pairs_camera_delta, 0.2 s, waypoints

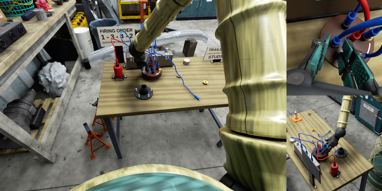R 15 -194 912, 21 20 96, 93 26 -26, 28. Base. Camera 619, 0 -69 -72

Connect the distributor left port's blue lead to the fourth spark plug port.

position x=-3 y=-2 z=-11 rotation rx=-1.0 ry=-0.4 rz=-0.3 | base forward=+0 left=+0 turn_left=+0.0
